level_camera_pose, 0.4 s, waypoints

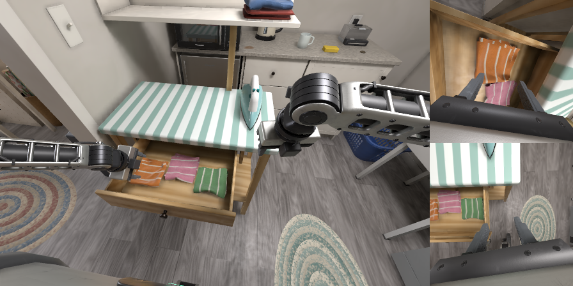R 156 338 270, 4 95 30, 100 -5 3, 54. L -298 537 351, 7 89 45, 14 -45 88, 72. Base. Head 9 49. Camera 1355, 0 75 66, 100 0 0
R539584317504595530600495503054 L426634338507589545514455588072 B500500500 E500500

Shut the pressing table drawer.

L427624333509583556513444582032
